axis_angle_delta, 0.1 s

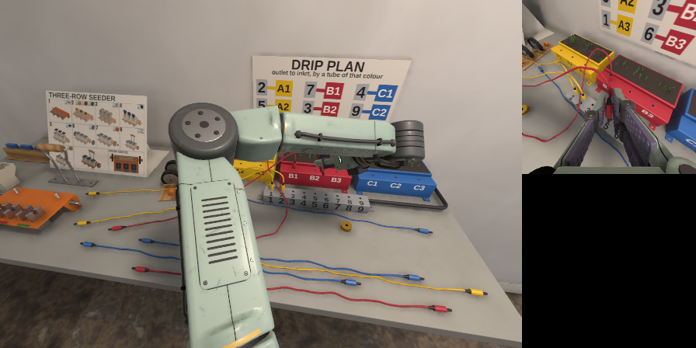R 800 -78 174, 61 46 -65, 61 -79 0, 11. Base. Head 9 38. Camera 241 13 551, 78 12 -62, 16 -99 0

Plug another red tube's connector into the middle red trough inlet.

position: 4.1 0.3 -1.5; rotation: 0.33 -0.64 -0.69 21.5; gripper: 0.0
base: 0.0 0.0 0.0
